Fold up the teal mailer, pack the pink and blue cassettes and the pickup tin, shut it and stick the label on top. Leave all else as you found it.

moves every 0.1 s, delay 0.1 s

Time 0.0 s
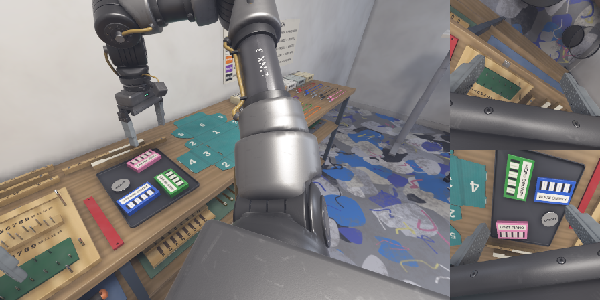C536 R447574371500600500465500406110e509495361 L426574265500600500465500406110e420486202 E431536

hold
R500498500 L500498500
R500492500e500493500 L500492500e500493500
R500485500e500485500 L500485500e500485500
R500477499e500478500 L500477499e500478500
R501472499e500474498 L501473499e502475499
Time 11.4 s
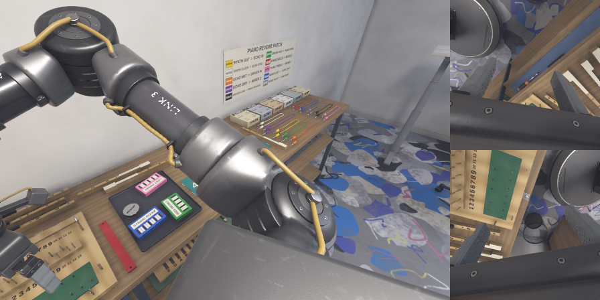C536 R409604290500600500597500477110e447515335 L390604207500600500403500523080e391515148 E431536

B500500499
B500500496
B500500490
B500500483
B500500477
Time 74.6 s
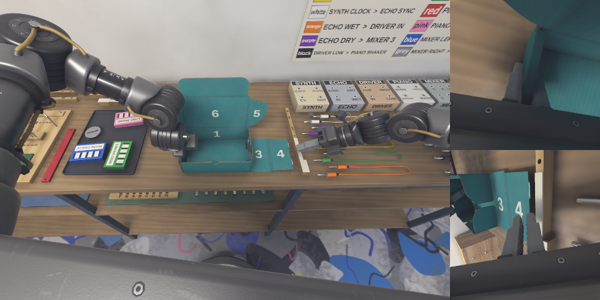C555 R563639349425565514566572519007e639560288 L466646355502588547600497502009e415549335 E507555

L499492499500500492500
L500492500500500492500
R493503500498505501500 L500495501500500494500
R482506500495512501500e498507501 L500497500
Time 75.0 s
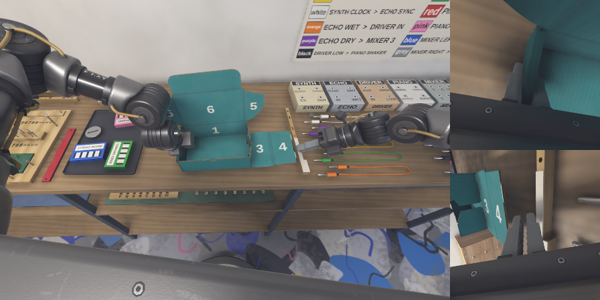C555 R563639348425565514566572519007e639560288 L466643355510587548599487502009e407549333 E507555

R477505499494514502500e498508501 L500500499500500500500
R480502500495512502500 L500502499500500502500
R487499499497507502500 L501505500500500505500
R493495500499503502500 L502506501500500507500
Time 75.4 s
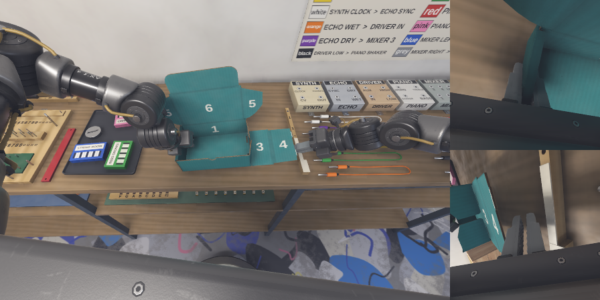C555 R556641348427564521567574504007e639563288 L466643355512587548599486502009e405549333 E507555

R496493500499501502500 L502507500499500509500
R496492500500500502500 L501508499499500509500
R492486504500500502500 L500506499500500507500
R487479510500500501508
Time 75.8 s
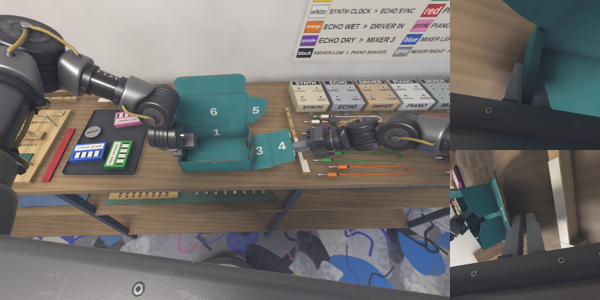C555 R553639348426563522565576501007e639563288 L466645355503588547600496502009e415549335 E507555

R481474514501501501500 L499502501501500502500
R476475513503503502533
R472480512505505504500
R470485511505506504535
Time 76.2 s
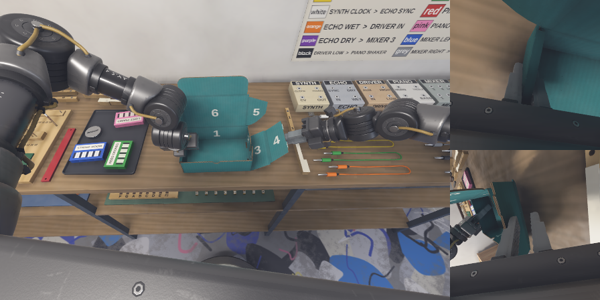C555 R547630352425561525563577501025e637560291 L466646355499589545600499503009e418549336 E507555

R468491510505506504500
R466495510504506503500e485507514 L500501500
R466501509504506501500
R467505509504506498500
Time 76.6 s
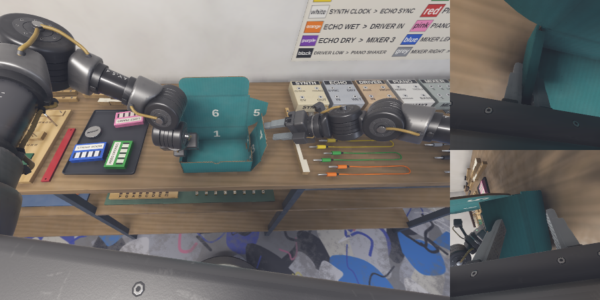C555 R537626356424556533560580502060e632563295 L466646355499589546600500503009e418549336 E507555

R475506506503504497500
R487503502
hold
hold
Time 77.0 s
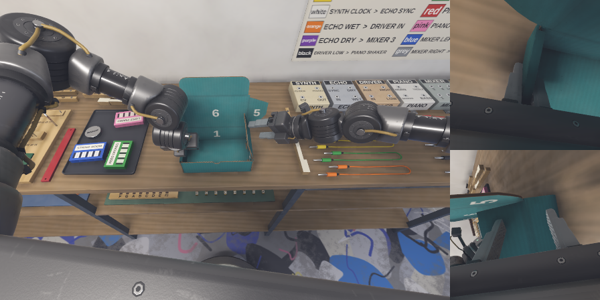C555 R525627359427556540561579502060e626566300 L466646355499589545600500503009e418549336 E507555

hold
R491504498501502495500
R482508496503503490496
R478510495503503484500
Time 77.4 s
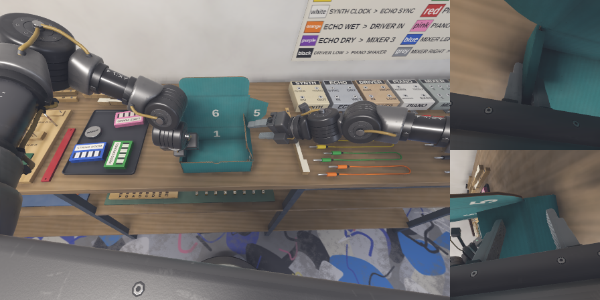C555 R525627359429557541563578501060e625566301 L466646355499589546600500503009e418549336 E507555

R482510496502502480500
R487509497501501475500
R491510498501500471500
R494509500501500468500e433460534
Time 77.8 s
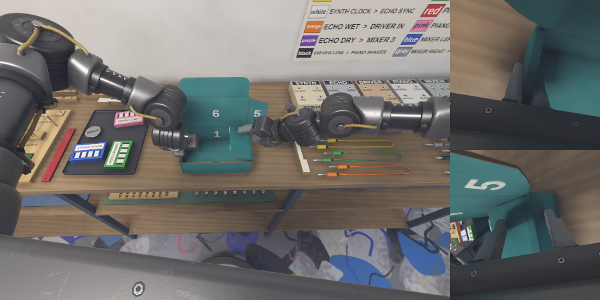C555 R518631357446571545580561501056e613560310 L466646355499589546600500502009e418549336 E507555

R496508501500500468494e425461529
R497508501500500469500
R498509500500500471492
R500513500501500477500
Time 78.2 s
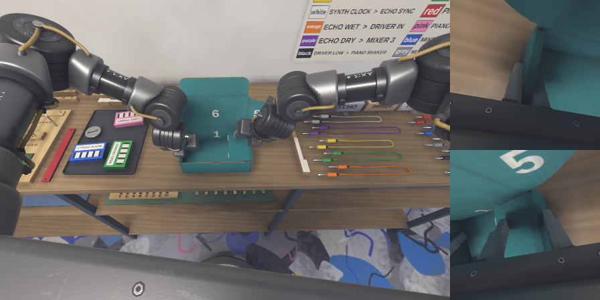C555 R517634357474585546596529502050e587547321 L466646355499589545600500503009e418549336 E507555

R500518500500500485496
R502524500500500493500
R503525500
R503519500
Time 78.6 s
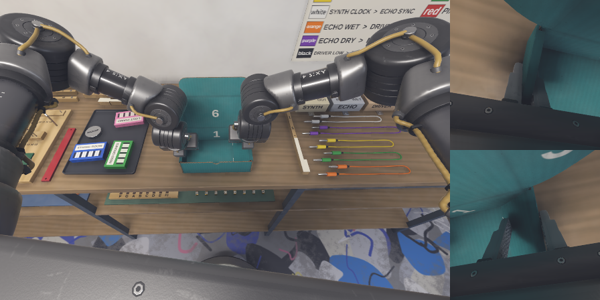C555 R517639357498588547600501502041e571546323 L466646355499589545600500503009e418549337 E507555

R502512500499500500488
R504506500
R503503499500500500490
R505502499
